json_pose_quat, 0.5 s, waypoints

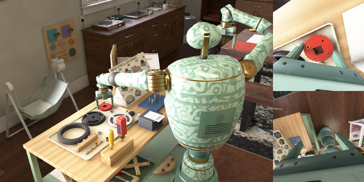R 408 -300 449, 0 0 -100, -74 -67 0, 110. L 550 490 21, 0 1 -100, 10 -100 -1, 93. Base. Camera -1166 571 1050, 87 -16 -47, -20 -98 -3
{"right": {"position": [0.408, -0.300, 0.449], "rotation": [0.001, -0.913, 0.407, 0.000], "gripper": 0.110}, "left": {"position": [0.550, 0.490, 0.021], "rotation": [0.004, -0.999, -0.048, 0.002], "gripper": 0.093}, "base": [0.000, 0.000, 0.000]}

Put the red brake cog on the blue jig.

{"left": {"position": [0.542, 0.483, 0.106], "gripper": 0.083}}
